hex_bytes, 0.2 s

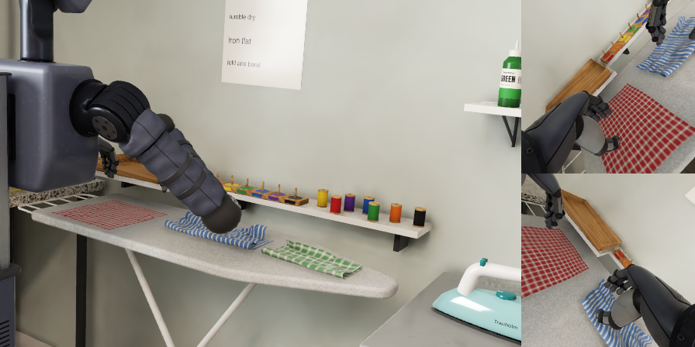R -240 382 1722, 2 99 15, 14 -15 98, 44, tips 15 18 124, 21 77 125, 4 76 125, -12 77 122, -27 79 109. L -452 391 1828, 4 100 4, -74 5 -68, 44, tips 15 -18 124, 21 -76 125, 4 -77 126, -13 -77 122, -28 -79 109. Base. Camera 1403, 1 19 98, 100 -7 0

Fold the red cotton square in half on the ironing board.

9607E18408418017CF8C18008008008008008008008008008008008008008008007348A28308008008008A6800800800800800800800800800800800800800800800800800800
